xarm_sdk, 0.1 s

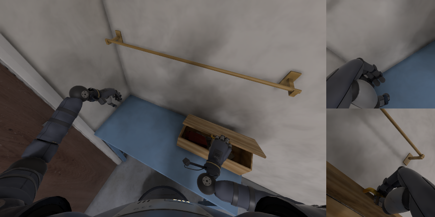R 381 -272 257, 67 -47 -58, 52 -26 81, 0, tips 15 40 124, 20 50 124, 4 49 124, -13 54 122, -28 47 108. L 604 274 278, 8 -14 -99, -88 45 -14, 24, tips 15 -27 124, 21 -66 125, 4 -66 126, -13 -66 122, -28 -69 109. Base. Head 0 52. Camera 125 1 837, 61 0 -79, 0 -100 0
right.set_servo_cartesian([381.4, -272.4, 257.2, 125.3, 4.1, 57.9])
right.set_gripper_position(0)
right.move_thumb(15.3, 40.3, 123.9)
right.move_index(20.0, 50.1, 124.4)
right.move_middle(4.5, 49.3, 124.4)
right.move_ring(-12.9, 54.2, 121.9)
right.move_little(-27.5, 47.1, 108.3)
left.set_servo_cartesian([603.6, 273.6, 277.8, -172.0, -4.8, -117.9])
left.set_gripper_position(214)
left.move_thumb(15.3, -27.3, 124.2)
left.move_index(20.9, -66.4, 125.3)
left.move_middle(3.9, -66.4, 125.5)
left.move_ring(-12.7, -66.4, 121.9)
left.move_little(-27.8, -68.6, 109.4)
base.move(0.0, 0.0, 0.0)
head.move(0.0, 52.1)

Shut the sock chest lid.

right.set_servo_cartesian([372.0, -266.6, 241.1, 125.0, 1.6, 59.9])
right.set_gripper_position(2)
right.move_thumb(17.8, 63.4, 113.6)
right.move_index(19.8, 40.8, 120.1)
right.move_middle(4.2, 45.5, 121.7)
right.move_ring(-11.9, 49.3, 120.3)
right.move_little(-27.2, 48.3, 108.6)
left.set_servo_cartesian([603.8, 273.1, 277.9, -172.0, -4.8, -117.9])
left.set_gripper_position(217)
left.move_thumb(15.2, -26.4, 125.0)
left.move_index(20.8, -66.6, 125.5)
left.move_middle(3.9, -66.5, 125.5)
left.move_ring(-12.6, -66.4, 121.9)
left.move_little(-27.9, -68.5, 109.6)
